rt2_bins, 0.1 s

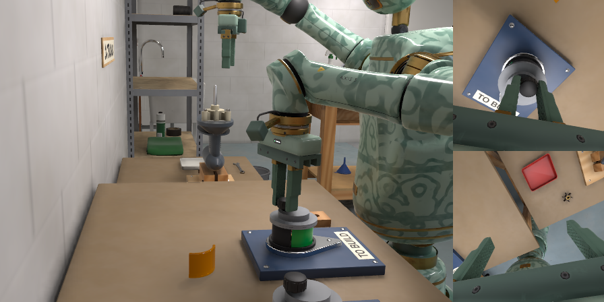R 495 -97 309, 0 0 -100, 0 -100 0, 110. L 339 415 104, 1 0 -100, 63 -78 1, 25. Base. Camera 358 1229 375, 10 -97 -22, -99 -11 2

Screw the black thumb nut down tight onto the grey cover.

0 128 128 128 128 128 128 0 128 128 128 129 129 84 218 128 128 128
